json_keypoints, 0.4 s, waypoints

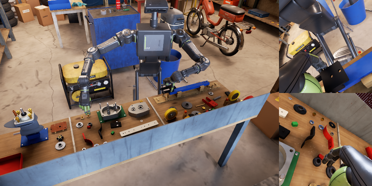R 578 -502 91, 0 1 -100, 100 4 0, 52, tips 15 14 124, 23 80 125, 6 80 125, -10 40 66, -22 39 60. L 354 121 105, -1 1 -100, 94 34 -1, 45, tips 15 -16 124, 24 -76 126, 6 -76 125, -10 -43 56, -22 -41 51. Base. Camera 1603 -187 1089, -77 4 -64, 4 100 1
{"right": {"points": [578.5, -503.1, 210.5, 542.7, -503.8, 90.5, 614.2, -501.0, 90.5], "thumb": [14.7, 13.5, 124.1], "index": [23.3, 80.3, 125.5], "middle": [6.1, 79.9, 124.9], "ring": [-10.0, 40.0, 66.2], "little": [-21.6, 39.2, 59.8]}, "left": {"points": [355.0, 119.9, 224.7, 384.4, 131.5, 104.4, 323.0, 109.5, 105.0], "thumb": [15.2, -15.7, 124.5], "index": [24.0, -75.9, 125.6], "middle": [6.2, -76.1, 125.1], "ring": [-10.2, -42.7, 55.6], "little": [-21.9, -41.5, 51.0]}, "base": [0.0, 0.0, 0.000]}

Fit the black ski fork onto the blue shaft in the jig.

{"right": {"points": [578.5, -502.9, 210.6, 542.5, -503.6, 90.6, 614.3, -500.7, 90.6], "thumb": [14.7, 13.2, 124.2], "index": [23.3, 80.5, 125.5], "middle": [6.0, 80.1, 124.9], "ring": [-10.1, 40.0, 66.4], "little": [-21.3, 39.2, 59.9]}, "left": {"points": [355.2, 119.1, 216.6, 377.2, 129.0, 96.4, 329.5, 111.9, 96.9], "thumb": [17.4, -42.6, 118.4], "index": [23.3, -62.0, 122.6], "middle": [5.4, -63.8, 122.1], "ring": [-10.5, -42.2, 56.1], "little": [-21.2, -40.6, 51.8]}}
